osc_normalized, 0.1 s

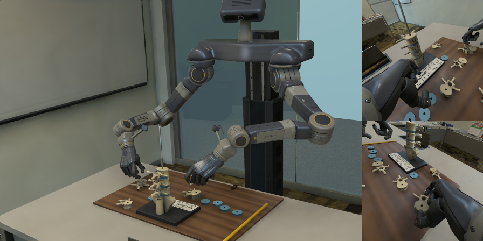R 488 -249 48, -20 37 -91, 88 47 0, 27, tips 16 18 107, 16 76 107, 6 44 74, -10 40 66, -21 39 59. L 513 70 104, -18 -39 -91, -91 42 0, 29, tips 16 -17 107, 16 -78 108, 6 -43 74, -10 -40 66, -22 -39 60. Base. Camera 1765 1023 780, -75 -61 -27, -62 78 -6

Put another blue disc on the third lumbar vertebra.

[0.000, 0.000, 0.000, 0.000, 0.000, 0.000, 0.44, 0.000, 0.000, 0.000, 0.000, 0.000, 0.000, 0.000, 0.000, 0.000, 0.000, 0.000, 0.000, 0.000, 0.000, 0.000, -0.050, 0.008, -0.096, 0.000, -0.001, -0.053, 0.40, 0.000, 0.000, 0.000, 0.000, 0.000, 0.000, 0.000, 0.000, 0.000, 0.000, 0.000, 0.000, 0.000, 0.000, 0.000, 0.000, 0.000, 0.000]
